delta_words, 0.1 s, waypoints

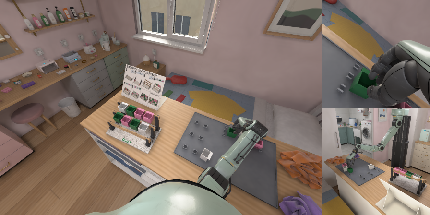R 512 745 484, 4 100 8, 46 -9 89, 13, tips 20 40 148, 31 72 150, 8 73 150, -13 48 80. Base. Camera 845, 0 73 68, 100 0 0

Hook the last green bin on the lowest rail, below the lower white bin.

R down 14 away 3 tipaway 0 open 1t500501500i500499500m500500500r500500499
